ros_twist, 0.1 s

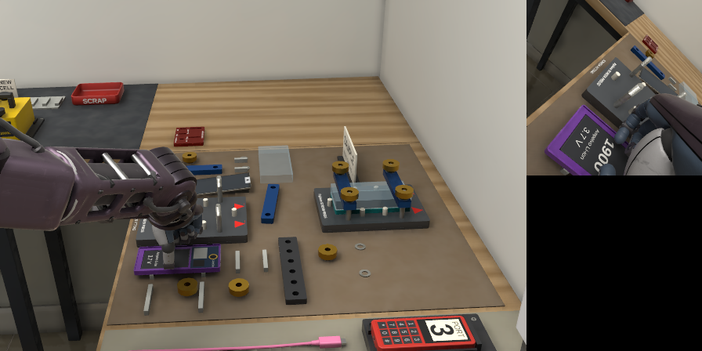R 365 -257 17, 0 0 -100, 39 92 0, 14, tips 14 21 90, 14 58 91, 6 37 62, -8 34 55, -18 33 49. Base. Camera 190 -968 537, 36 80 -48, 91 -42 -2

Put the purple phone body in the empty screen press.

twist: {linear: {x: 0.000, y: 0.000, z: 0.000}, angular: {x: 0.00, y: 0.00, z: 0.00}}
gripper: {position: 0.016}
thumb: {thumb_x: 0.000, thumb_y: 0.000, thumb_z: 0.000}
index: {index_x: 0.000, index_y: 0.000, index_z: 0.000}
middle: {middle_x: 0.000, middle_y: 0.000, middle_z: 0.000}
ring: {ring_x: 0.000, ring_y: 0.000, ring_z: 0.000}
little: {little_x: 0.000, little_y: 0.000, little_z: 0.000}
cmd_vel: {linear: {x: 0.000, y: 0.000}, angular: {z: 0.00}}
